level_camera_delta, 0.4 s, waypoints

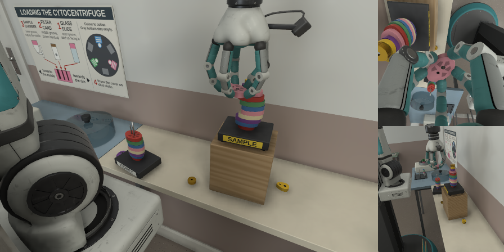R 94 177 448, 0 100 2, -96 1 -27, 37, tips 0 -22 146, 28 -10 146, 15 21 146, -18 27 146, -29 -10 146. Camera 523, -2 51 86, 100 3 0

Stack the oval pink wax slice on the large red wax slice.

R407518610500477501485t500512494i483506493m491485492r508484493l516509492
